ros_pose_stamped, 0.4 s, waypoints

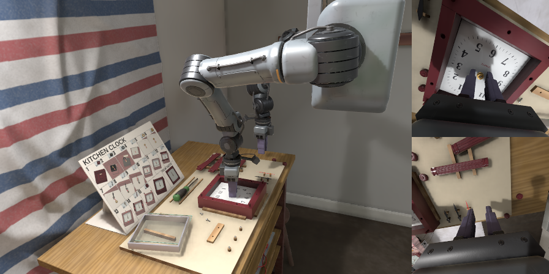R 325 -270 116, 0 0 -100, -3 -100 0, 26. L 366 2 51, 0 0 -100, -26 97 0, 24. Base. Camera -9 960 697, 41 -83 -37, -90 -42 -6
right_pose: {position: {x: 0.3255, y: -0.2699, z: 0.1164}, orientation: {x: -1.000, y: 0.014, z: 0.000, w: 0.000}}
right_gripper: {position: 0.0262}
left_pose: {position: {x: 0.3659, y: 0.0021, z: 0.0506}, orientation: {x: -0.129, y: 0.992, z: 0.000, w: 0.000}}
left_gripper: {position: 0.0236}
base: {forward: 0.0000, left: 0.0000, turn_left: 0.000}

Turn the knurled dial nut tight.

right_pose: {position: {x: 0.3254, y: -0.2701, z: 0.1166}, orientation: {x: -1.000, y: 0.014, z: 0.000, w: 0.000}}
left_pose: {position: {x: 0.3658, y: 0.0023, z: 0.0503}, orientation: {x: -0.389, y: 0.921, z: 0.000, w: 0.000}}
